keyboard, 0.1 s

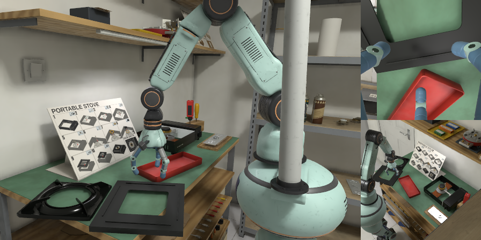R -84 356 791, 1 100 -1, -72 1 69, 91, tips 0 -54 146, 46 27 147, -46 27 147. Base. Camera 443, 1 22 98, 100 -4 0

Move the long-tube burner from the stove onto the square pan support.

> r4 w26 q1 x1
